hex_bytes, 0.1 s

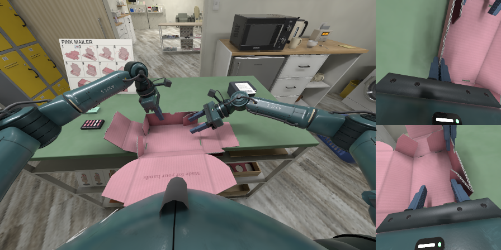R 20 381 378, -84 53 -7, -8 0 100, 60. L -120 376 422, 26 97 -2, 8 -4 -100, 3. Base. Head -4 45. Camera 1289, 0 71 70, 100 0 0

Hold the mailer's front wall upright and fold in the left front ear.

7837C173C800800800744800800800800800800FFB800800800800800
